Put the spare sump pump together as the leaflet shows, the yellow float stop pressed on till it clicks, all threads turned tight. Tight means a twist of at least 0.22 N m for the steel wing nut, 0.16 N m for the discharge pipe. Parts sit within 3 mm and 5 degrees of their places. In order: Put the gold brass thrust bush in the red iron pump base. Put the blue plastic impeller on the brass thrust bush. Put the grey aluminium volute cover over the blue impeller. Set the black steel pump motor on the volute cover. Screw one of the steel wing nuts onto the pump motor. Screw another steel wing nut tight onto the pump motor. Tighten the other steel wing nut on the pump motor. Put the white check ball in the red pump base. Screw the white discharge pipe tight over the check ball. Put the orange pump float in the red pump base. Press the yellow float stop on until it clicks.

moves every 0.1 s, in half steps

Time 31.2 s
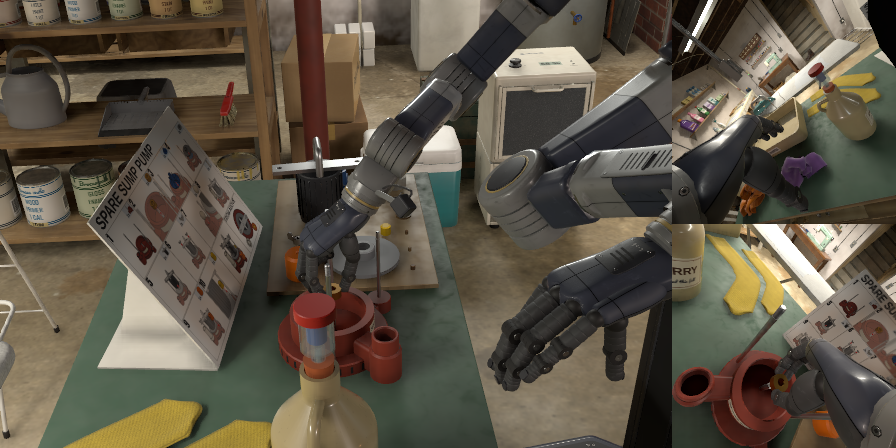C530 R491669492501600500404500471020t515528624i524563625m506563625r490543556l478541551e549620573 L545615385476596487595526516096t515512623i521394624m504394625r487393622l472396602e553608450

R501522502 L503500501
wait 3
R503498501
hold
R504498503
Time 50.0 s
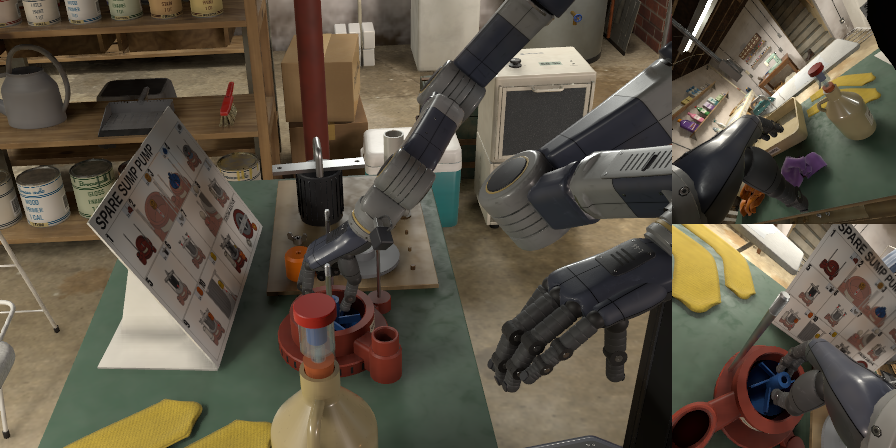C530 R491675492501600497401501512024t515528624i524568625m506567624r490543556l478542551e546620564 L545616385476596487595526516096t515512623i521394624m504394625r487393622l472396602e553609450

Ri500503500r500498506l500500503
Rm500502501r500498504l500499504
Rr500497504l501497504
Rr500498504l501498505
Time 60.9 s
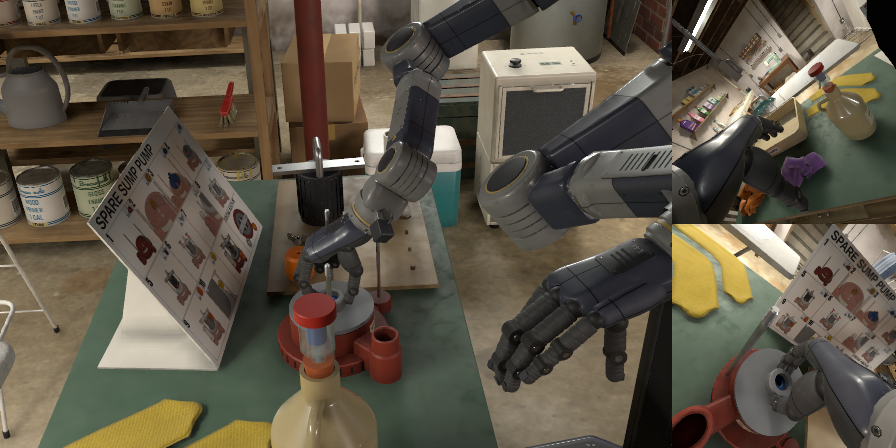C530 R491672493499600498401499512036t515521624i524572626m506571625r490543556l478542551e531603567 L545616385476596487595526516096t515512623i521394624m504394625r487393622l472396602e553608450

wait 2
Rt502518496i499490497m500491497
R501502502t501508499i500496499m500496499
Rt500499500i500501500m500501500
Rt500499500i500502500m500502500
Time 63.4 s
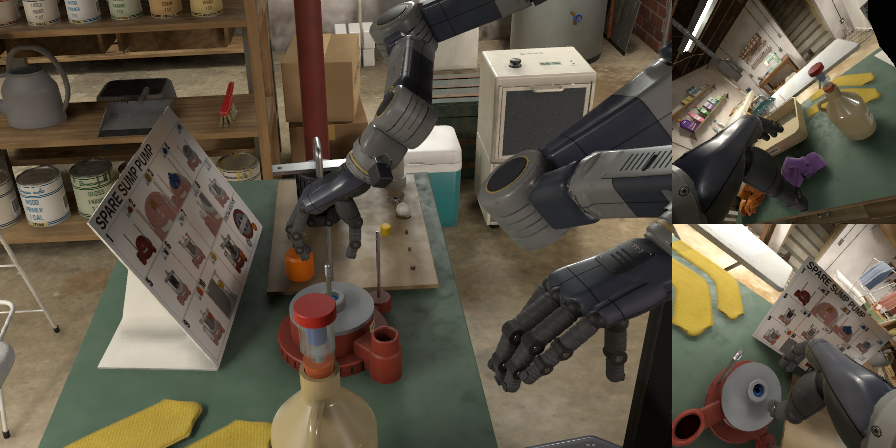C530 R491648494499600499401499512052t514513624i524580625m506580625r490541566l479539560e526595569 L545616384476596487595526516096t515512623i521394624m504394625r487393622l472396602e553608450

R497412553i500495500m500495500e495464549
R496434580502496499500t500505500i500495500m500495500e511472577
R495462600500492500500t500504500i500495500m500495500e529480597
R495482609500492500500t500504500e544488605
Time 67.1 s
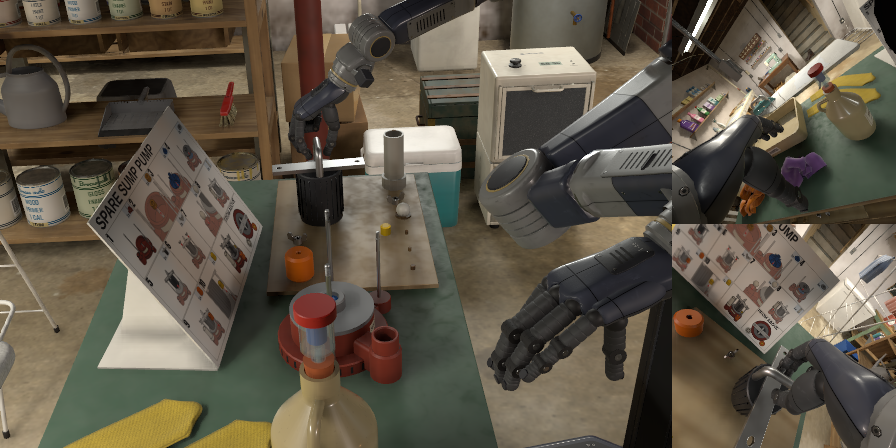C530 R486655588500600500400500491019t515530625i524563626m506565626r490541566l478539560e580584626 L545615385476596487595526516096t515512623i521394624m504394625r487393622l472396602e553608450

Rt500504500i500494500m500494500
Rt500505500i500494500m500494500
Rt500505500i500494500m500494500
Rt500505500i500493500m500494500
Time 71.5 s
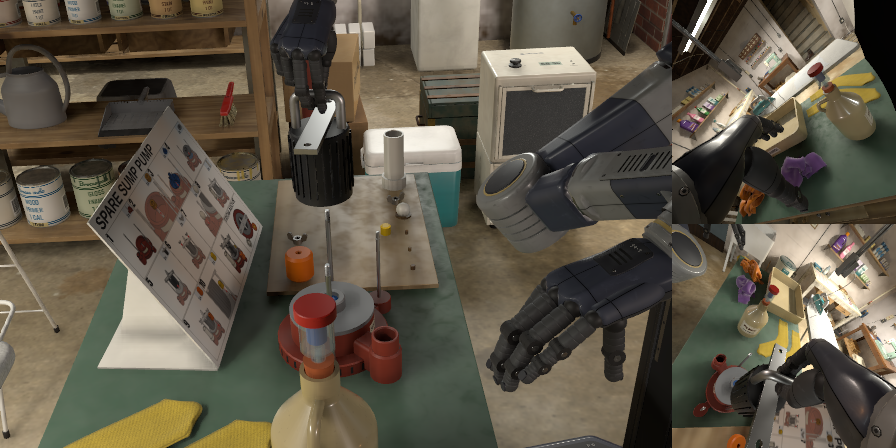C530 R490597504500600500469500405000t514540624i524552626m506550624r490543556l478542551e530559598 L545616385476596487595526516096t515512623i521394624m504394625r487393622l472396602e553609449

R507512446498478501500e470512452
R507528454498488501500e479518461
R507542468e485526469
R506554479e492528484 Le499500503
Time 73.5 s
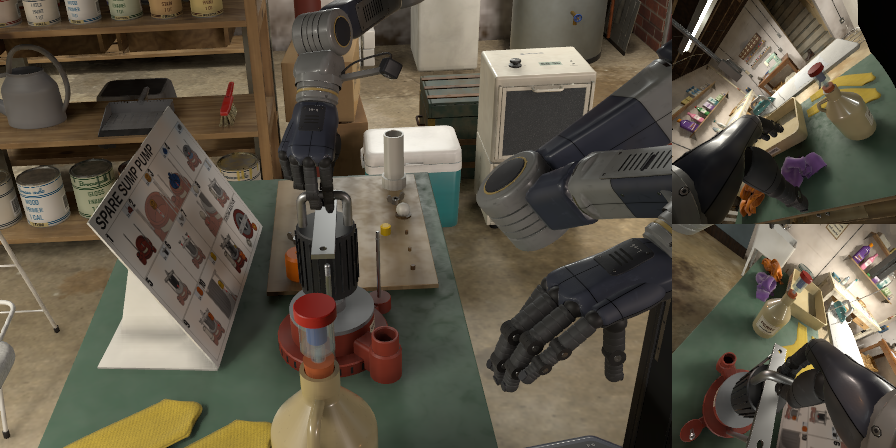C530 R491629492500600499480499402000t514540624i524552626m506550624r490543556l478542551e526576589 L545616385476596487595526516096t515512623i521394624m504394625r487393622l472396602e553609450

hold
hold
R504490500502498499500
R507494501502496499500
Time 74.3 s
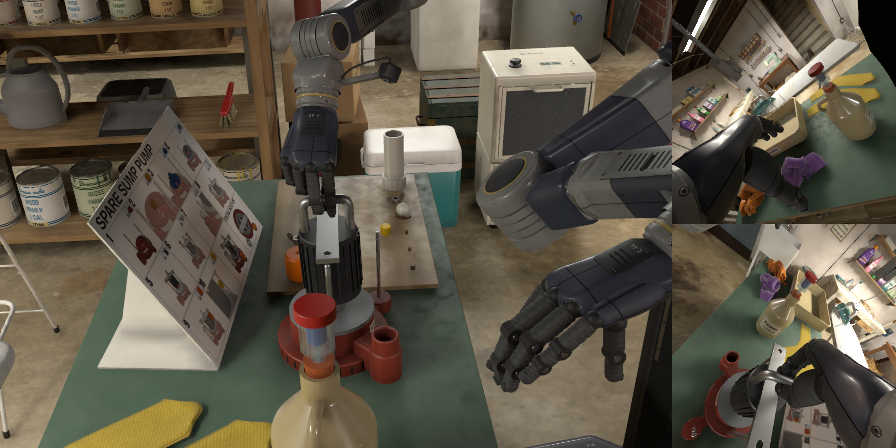C530 R491632492500600500483500401000t514540624i524552626m506550624r490543556l478542551e526577589 L545616385476596487595526516096t515512623i521394624m504394625r487393622l472396602e553609450

R504500500
R504500500
R504498500
R503498501
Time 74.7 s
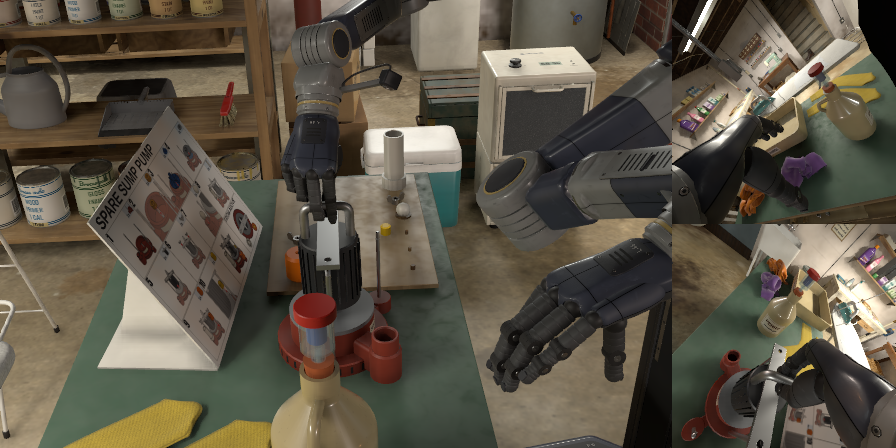C530 R491634492500600500483500401000t514540624i524552626m506550624r490543556l478542551e527579588 L545616385476596487595526516096t515512623i521394624m504394625r487393622l472396602e553609450

R504498503
R504500503
R504502500e498500496
R504500500e498500496
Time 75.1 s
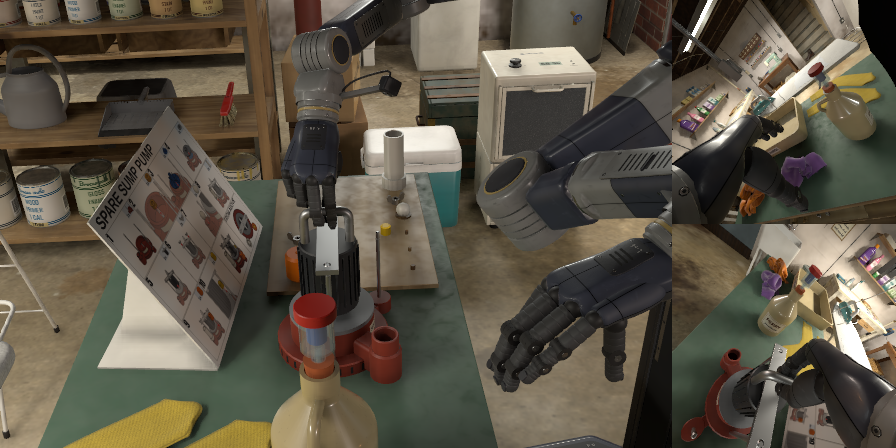C530 R491637492500600500483500402000t514540624i524552626m506550624r490543556l478542551e527580588 L545616385476596487595526516096t515512623i521394624m504394625r487393622l472396602e553609450

R505498502501498502500e498500496
R503498501e500506496
R503498501e500506496
R504498500e498500496
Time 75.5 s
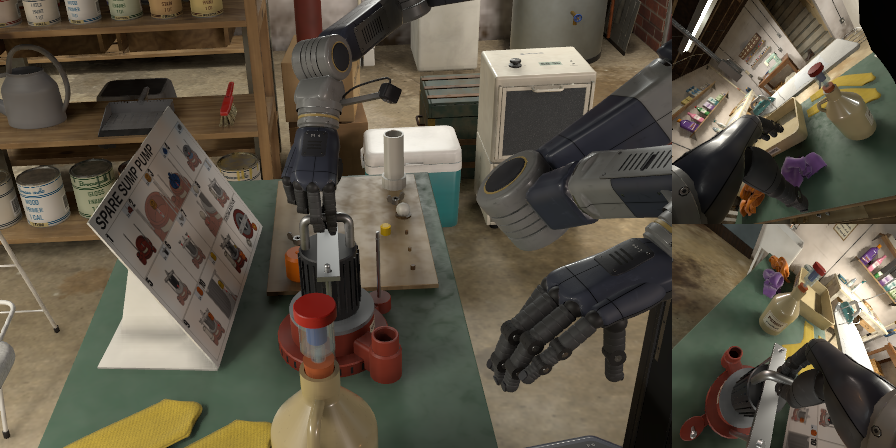C530 R491639492500600500484500401000t514540624i524552626m506550624r490543556l478542551e527582588 L545616385476596487595526516096t515512623i521394624m504394625r487393622l472396602e553608450

R504498500e498500496
R504496500e498500496
R504496500e498500496
Re498500496
Re498500496
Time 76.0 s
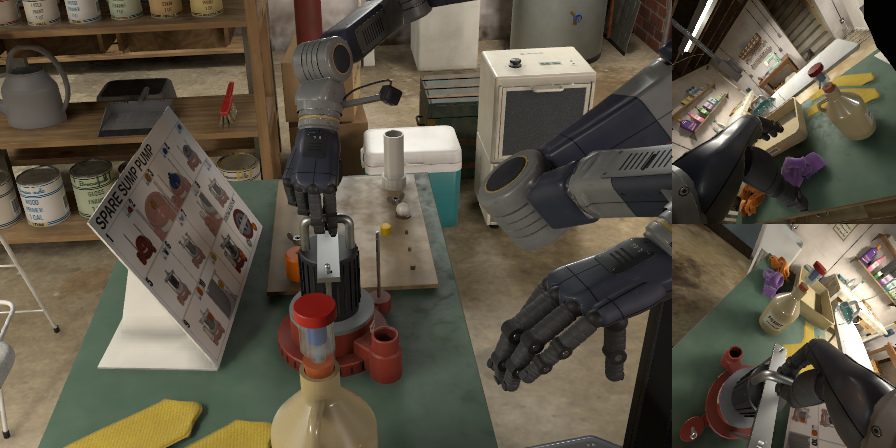C530 R491640492500600500483500401000t513540624i524551626m506550623r490543556l478542551e527582588 L545616385476596487595526516096t515512623i521394624m504394625r487393622l472396602e553608450

Re498500496
Re498500496
R503488501
hold
hold
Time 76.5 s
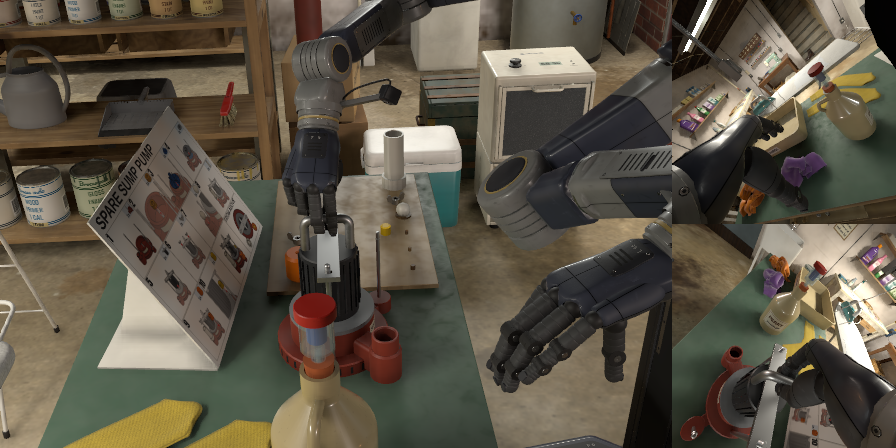C530 R491639492500600500484500401000t513540624i524551626m506550624r490543556l478542551e527582588 L545616385476596487595526516096t515512623i521394624m504394625r487393622l472396602e553608450

hold
R504488500
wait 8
R504500500t502510497i499494498m500497499
R504506500t500501500i500499500m500499500
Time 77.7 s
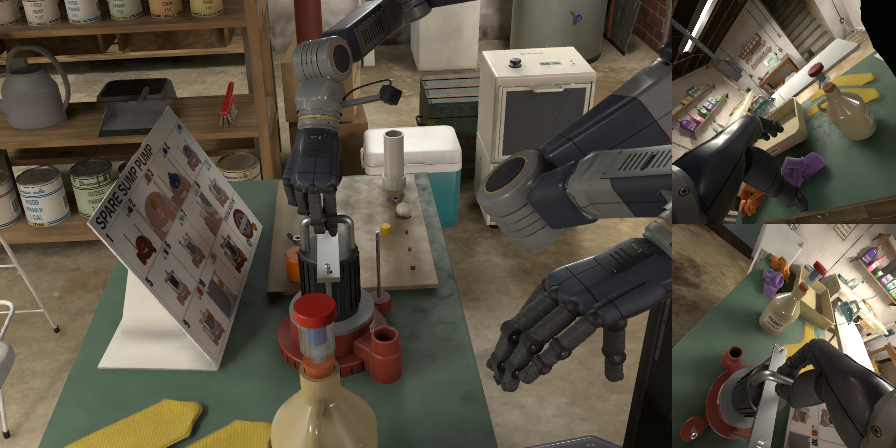C530 R491640492500600500483500401000t513539624i524551626m506549624r490543556l478542551e528582588 L545616385476596487595526516096t515512623i521394624m504394625r487393622l472396602e553608450

R503506501t500499500i500502500m500502500
Rt500498500i500502500m500503500
R503506501t500497500i499504500m500505500
Rt501493500i500513501m500509501r500499502l500499501
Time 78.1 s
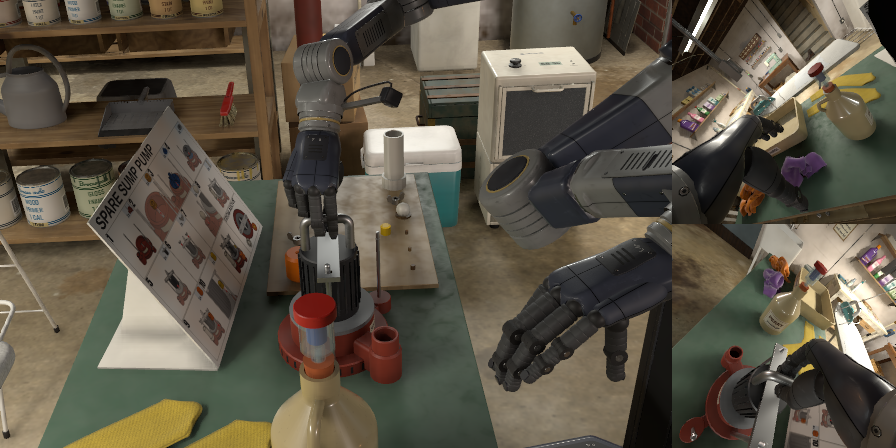C530 R491640492500600500483500401001t513537624i524554626m506552624r490543556l478542551e528583587 L545616385476596487595526516096t515512623i521394624m504394625r487393622l472396602e553608450

Rt501485500i500515500m500517501r500499504l500499504
Rt501486500i500515499m500517501l500499503
R504498503t501491500r500499506l501499505
hold
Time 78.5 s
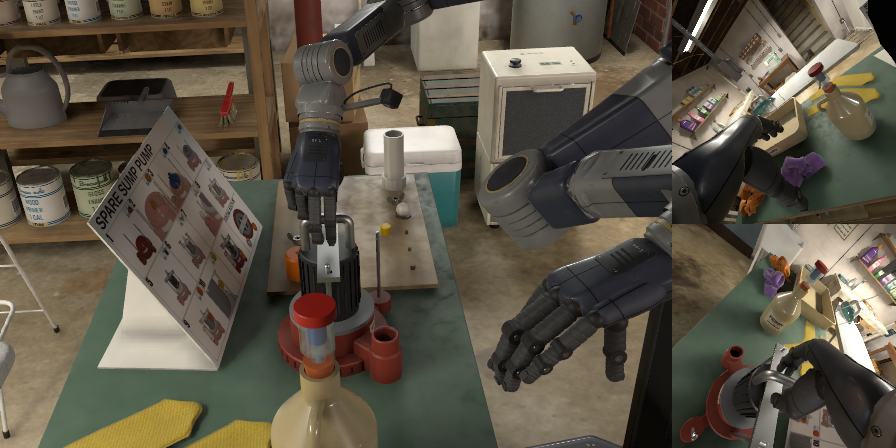C530 R491641492500600500484500401033t514522624i524571626m506570625r490541561l478540555e528583588 L545616385476596487595526516096t515512623i521394624m504394625r487393622l472396602e553608450

Rr500499505l500500503
Rr500499503l500500502
Rr500500502
R503500501r500500501l501500501
Rl501500501
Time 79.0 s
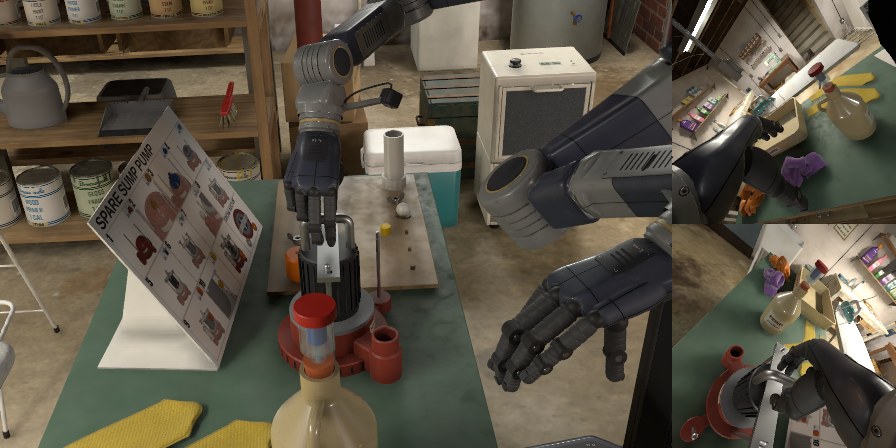C530 R491641492500600500484500401035t515522624i524572625m506572625r490540566l478540558e528583588 L545616385476596487595526516096t515512623i521394624m504394625r487393622l472396602e553608450

R503502501
Rl500499501
hold
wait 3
R500500500
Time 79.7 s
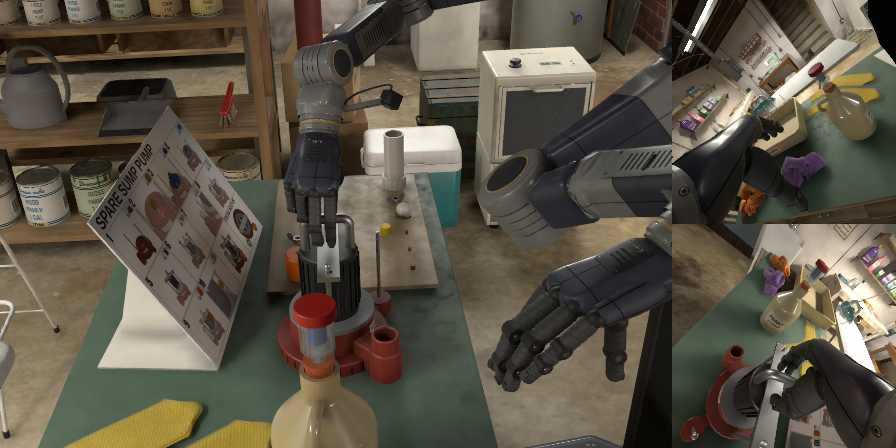C530 R491641492500600500484500401035t515522624i524572625m506572625r490540566l478539559e528583588 L545616385476596487595526516096t515512623i521394624m504394625r487393622l472396602e553608450

hold
hold
hold
R503476501
R503448501
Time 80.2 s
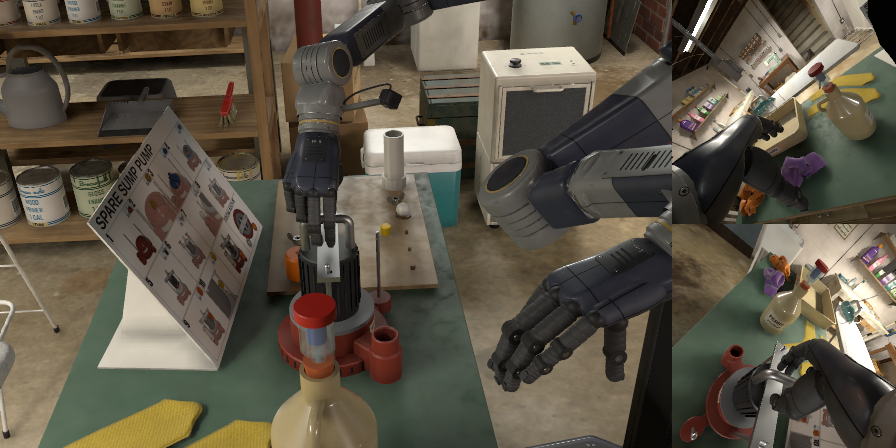C530 R491640492500600500484500401035t515522624i524572625m506572625r490540566l478539559e528583588 L545616385476596487595526516096t515512623i521394624m504394625r487393622l472396602e553608450

R502422504e490456507
R501408511499502498500e492450511
R493430541499506498500e507466528
R485466574500508500500e526490550
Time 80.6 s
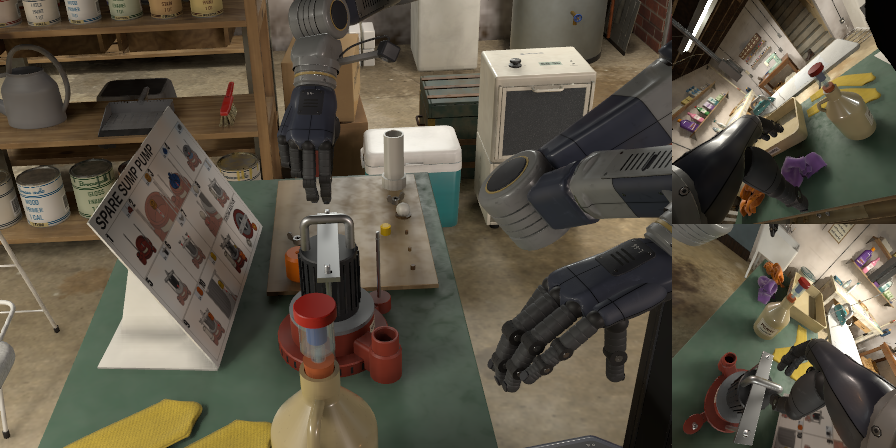C530 R490623496500600500481500402035t515522624i524572625m506572625r490540566l478539559e527574592 L545616384476596487595526516096t515512623i521394624m504394625r487393622l472396602e553608450

R478508593500510500500e539512557
R480540596499512498500e546532553
R479556595500512500500e547536546
R480560592500510500500e546534540
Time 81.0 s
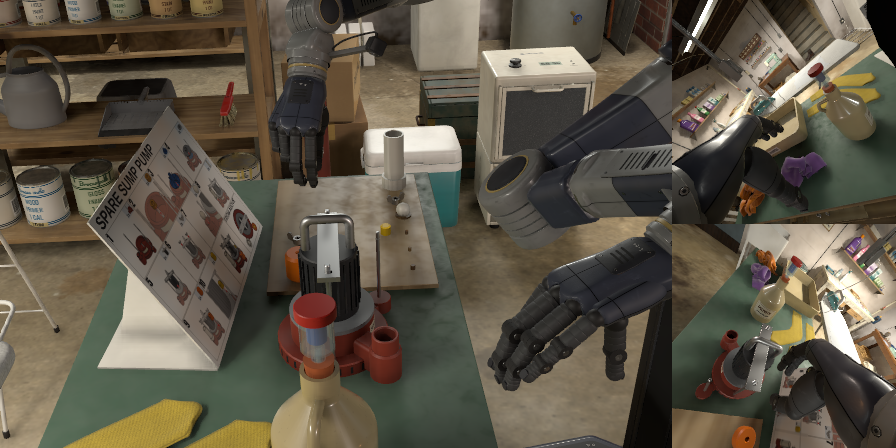C530 R485630516500600499473499404035t515522624i524572625m506572625r490540566l478539559e537579604 L545615385476596487595526516096t515512623i521394624m504394625r487393622l472396602e553608450

R481560589500510500500e544534532
R481560589502512499500e542532526
R482560591502512499500e539532521
R482560591500510500500e536532516
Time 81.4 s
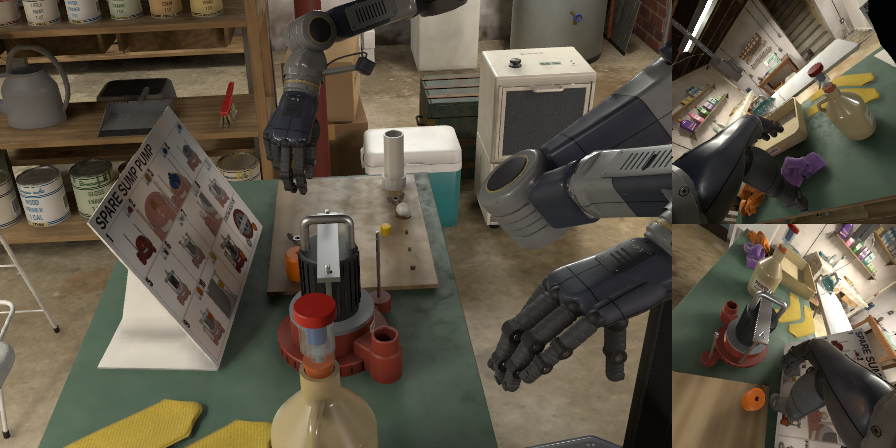C530 R481643536501600499465500406035t515522624i524572625m506572625r490540566l478539559e547586610 L545616385476596487595526516096t515512623i521394624m504394625r487393622l472396602e553609450

R481560589501510502500e534530510
R480562587501512502500e527530505
R482568582500512500500e521532497
R484574572502510499500
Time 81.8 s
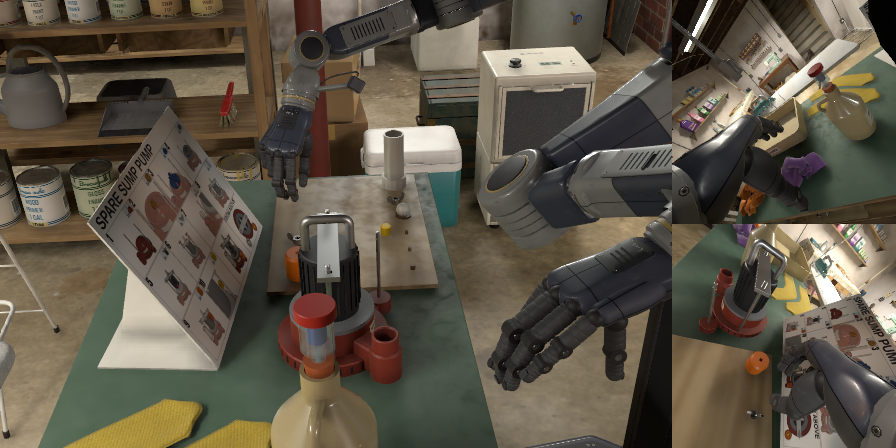C530 R476657556500600499457499410035t515522624i524572625m506572625r490540566l478539559e554593612 L545615385476596487595526516096t515512623i521394624m504394625r487393622l472396602e553608450

R491582551
R496588529
R500572509
R503550501e493518481
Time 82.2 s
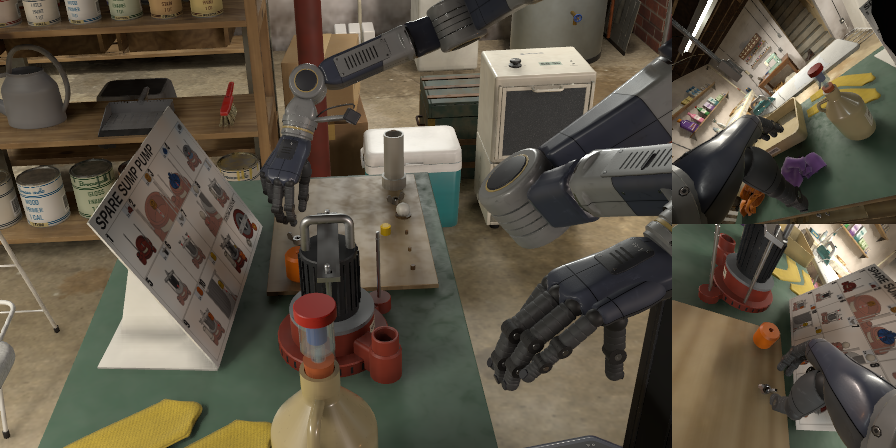C530 R475675563501600499455500410035t515522624i524572625m506572625r490540566l478539559e554602606 L545615385476596487595526516096t515512623i521394624m504394625r487393622l472396602e553608450

R502524499
hold
hold
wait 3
R501496497
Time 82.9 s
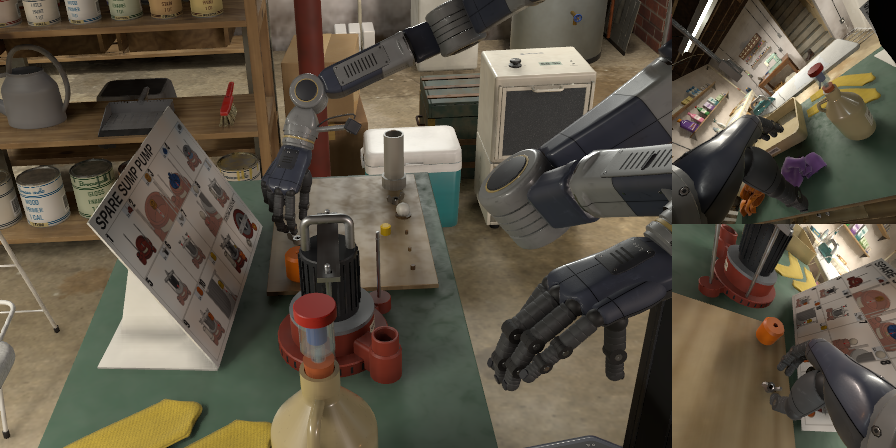C530 R474679563500600500455500410035t515522624i524572625m506572625r490540566l478539559e554603605 L545615385476596487595526516096t515512623i521394624m504394625r487393622l472396602e553608450

hold
hold
hold
R501516502
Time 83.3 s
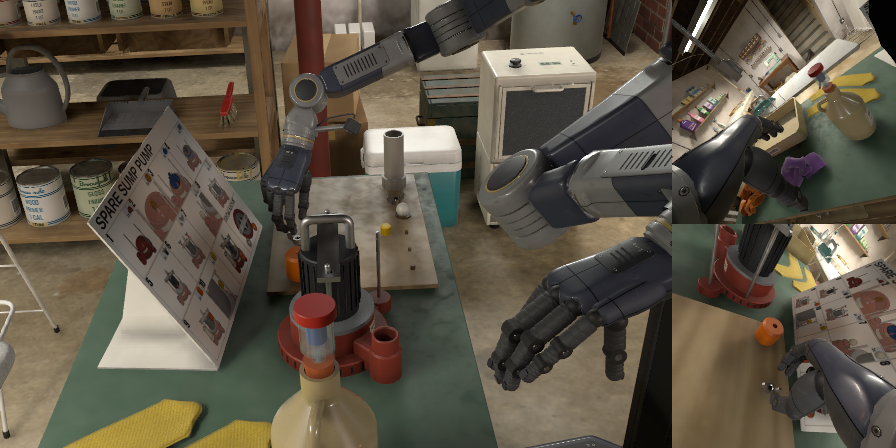C530 R474679563500600500456500410035t515522624i524572625m506572625r490540566l478539559e554602605 L545615385476596487595526516096t515512623i521394624m504394625r487393622l472396602e553608450

R501534502500502500500
R502540499
R500534500
R502520499
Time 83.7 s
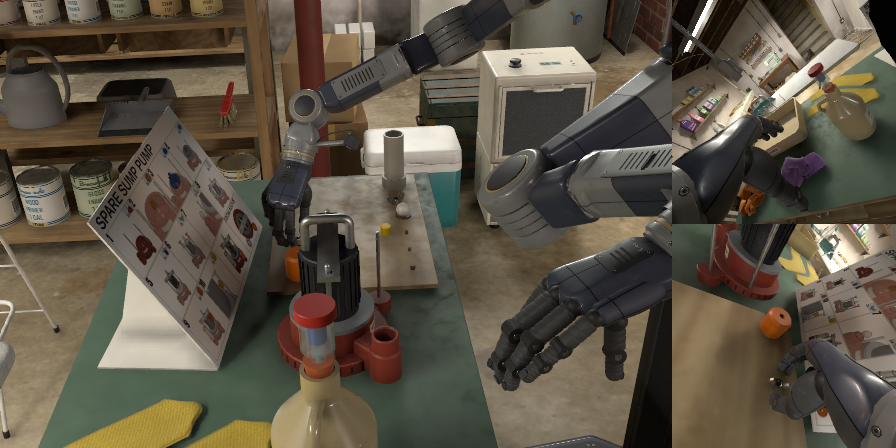C530 R474687563501600500455500411035t515522624i524572625m506572625r490540566l478539559e553606601 L545616385476596487595526516096t515512623i521394624m504394625r487393622l472396602e553608450

hold
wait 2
Rt500504500i500496500m500496500
Rt500505500i500495500
Ri500495500m500496500
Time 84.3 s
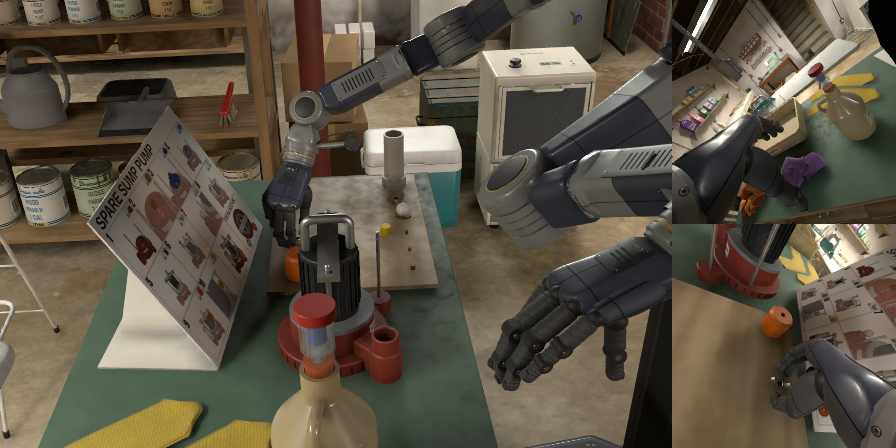C530 R474687564500600500455500411029t515524624i524569625m506569625r490540566l478539559e553606601 L545615385476596487595526516096t515512623i521394624m504394625r487393622l472396602e553608450

Rt500504500i500495500m500496500
Rt500504500i500495500m500496500
R502498499t500504500i500495500m500496500
Rt500504500i500494500m500496500
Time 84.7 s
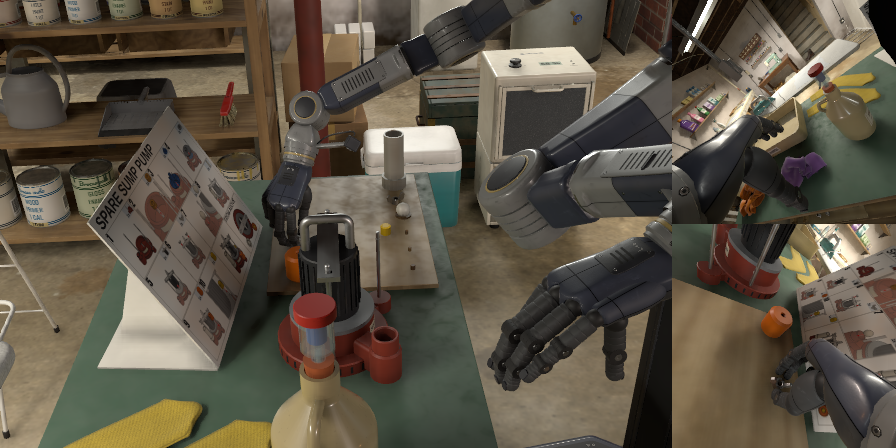C530 R474687563500600500455500411019t515529624i524563626m506564625r490540566l478539559e553606600 L545615385476596487595526516096t515512623i521394624m504394625r487393622l472396602e553608450

Rt500504500i500494500m500496500
Rt500504500i500494500m500496500
Rt500504500i500494500m500496500
Rt500499500i500499499m500496500
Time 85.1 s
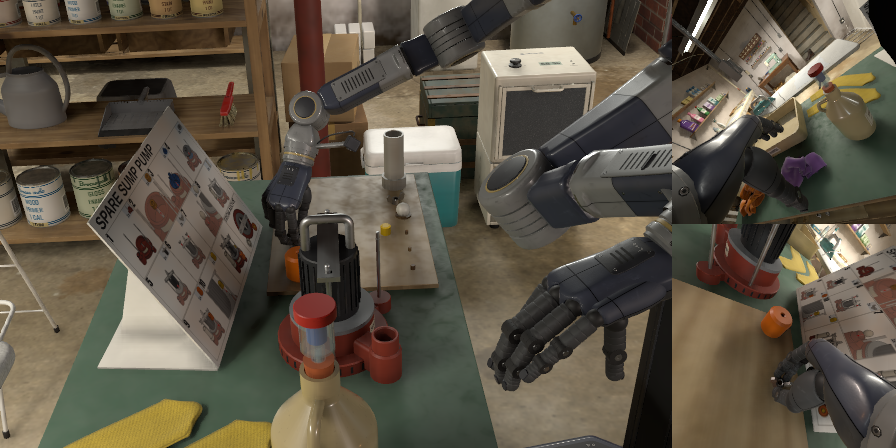C530 R474687563500600500455500411012t515532625i524558626m506560625r490540566l478539559e552606600 L545615385476596487595526516096t515512623i521394624m504394625r487393622l472396602e553608450

Rm500496500
Rm500495500
Rt501505499i500497500m500500499
Rt501510498i499495499m500499499r500500499l501500499
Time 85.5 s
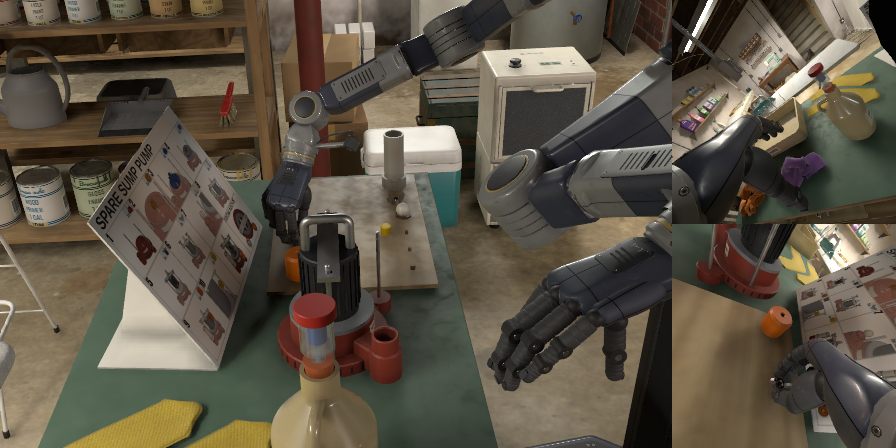C530 R474687563500600500455500411012t515530625i524558625m506556625r490540566l478539559e552606600 L545616385476596487595526516096t515512623i521394624m504394625r487393622l472396602e553608450

Rt501514496i499494498m500498498r500500497l501500497
Rt501512497m500496498
Rt501509498m500497499r500500497l501500497
Rt501508498r500500497l501500497
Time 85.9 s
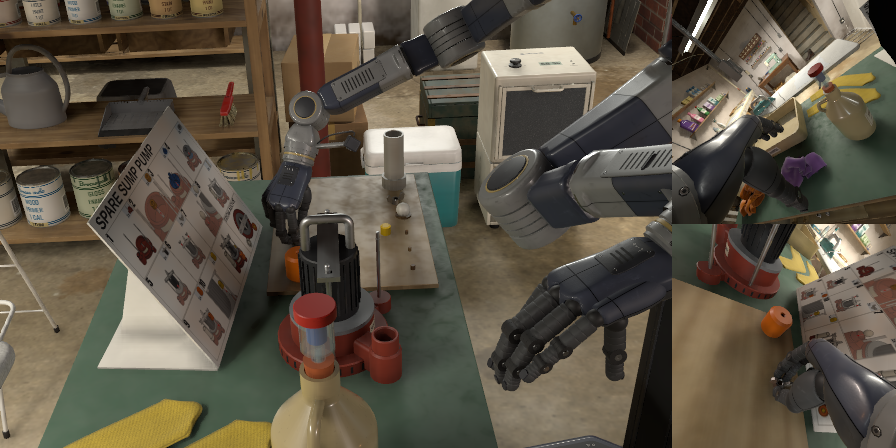C530 R474687563500600500455500411009t515533624i524557625m506557625r490540563l479539556e553606600 L545615385476596487595526516096t515512623i521394624m504394625r487393622l472396602e553608450

Ri499495499
Rr500500497l500500498
R502494499
R502478499r500501497l500501498
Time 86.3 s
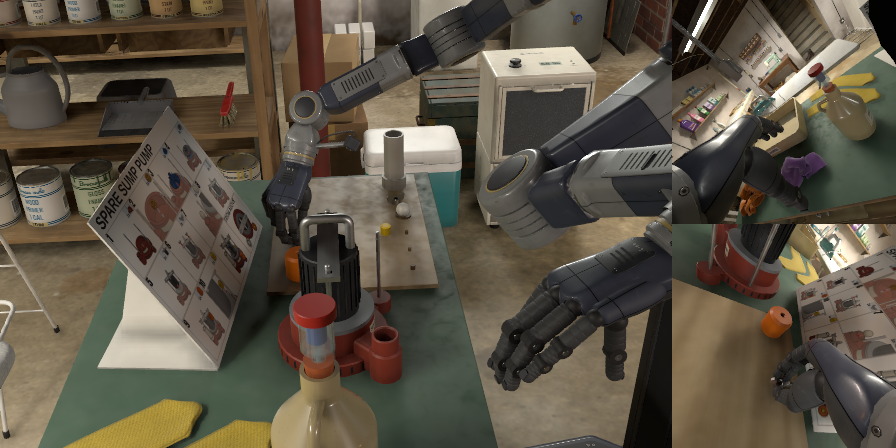C530 R474687563500600500455500411010t515533625i524557626m506558625r490540560l479539554e553606601 L545615385476596487595526516096t515512623i521394624m504394625r487393622l472396602e553608450

R502456499e503480521
R503428501499500503500e506468535
R503408501e508460539
R503398501500500500500i498494498m500496498r499501499l500501499e504456536
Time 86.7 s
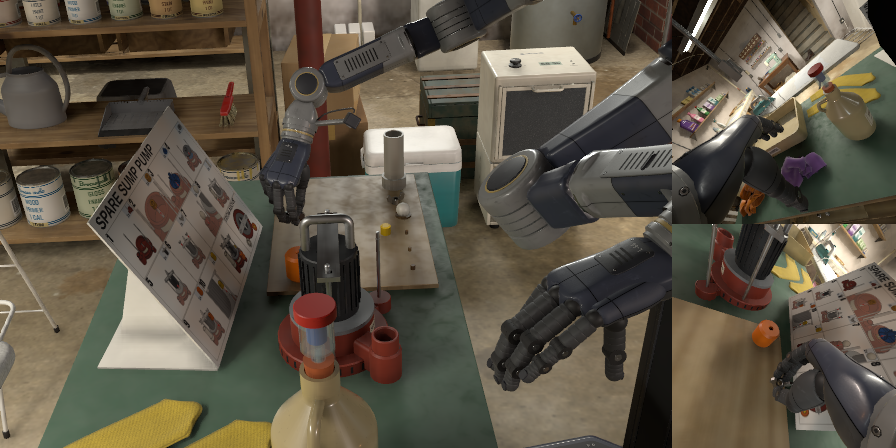C530 R474673564499600500455499411010t514533625i524557626m506558625r490541558l479540552e555600608 L545615385476596487595526516096t515512623i521394624m504394625r487393622l472396602e553608450

R505396496t502510497e500454531
R505396487t502511497i498493498m499495498e497452526
R506398475t502512497m499495498r500501499l500501499e493452521
R510406455t501510497m499496498e486456513
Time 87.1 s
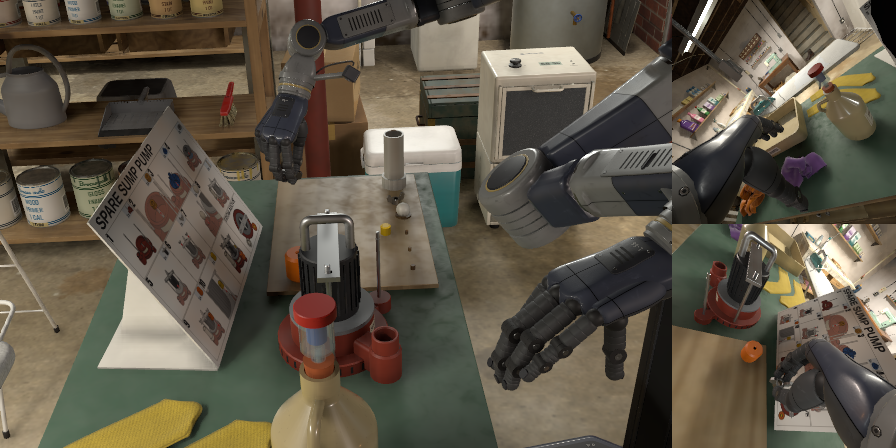C530 R474650561499600500455500411009t515533624i524557626m506557625r490542557l478541551e555589614 L545615385476596487595526516096t515512623i521394624m504394625r487393622l472396602e553608450

R514418438t501508498i499494498m500497499r500501499e483460506
R517436421500498500500e473466495
R521452410r500501500e467474487
R522466403e464482480
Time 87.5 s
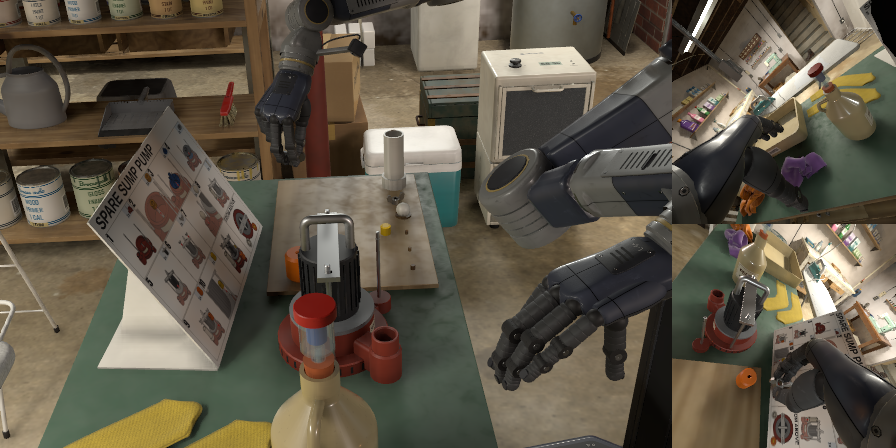C530 R478636545500600500455500410009t515532625i524557626m506557625r490542556l478542551e550582614 L545616385476596487595526516096t515512623i521394624m504394625r487393622l472396602e553608450

R522474398e458482474
R522478398498498501500e452480465
R523478400e453480463
R523476400e448480452
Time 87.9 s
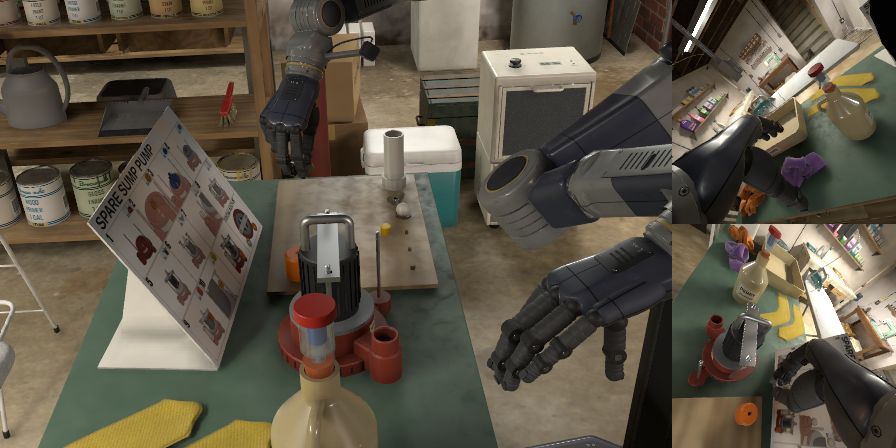C530 R482631523500600500456500410009t515532625i524557626m506557625r490543556l478542551e540577607 L545615385476596487595526516096t515512623i521394624m504394625r487393622l472396602e553608450

R522476398e447480446
R522478398e449482440
R523478400500498500500e451482435
R523478400e453486427
